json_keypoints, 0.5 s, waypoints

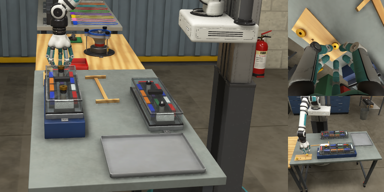R 714 -40 931, 0 0 -100, 0 100 0, 39, tips 0 -27 147, 26 -8 146, 16 22 146, -16 22 147, -26 -8 147. Base. Camera 567 2098 1583, -11 -93 -35, -99 10 5
{"arm": {"points": [714.3, -40.7, 1051.3, 714.1, -69.6, 931.2, 714.0, -11.0, 931.4], "thumb": [0.0, -27.3, 146.8], "index": [26.2, -8.4, 146.5], "middle": [16.0, 21.8, 146.4], "ring": [-16.0, 22.5, 146.6], "little": [-25.8, -8.3, 146.7]}, "base": [0.0, 0.0, 0.000]}

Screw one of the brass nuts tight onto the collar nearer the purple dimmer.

{"arm": {"points": [716.6, -43.4, 1013.0, 716.8, -72.4, 893.0, 716.7, -14.0, 893.1], "thumb": [0.0, -27.2, 146.6], "index": [25.9, -8.6, 146.6], "middle": [16.4, 22.2, 147.2], "ring": [-16.5, 22.4, 146.1], "little": [-25.6, -8.7, 147.0]}, "base": [-0.2, -0.1, 0.000]}
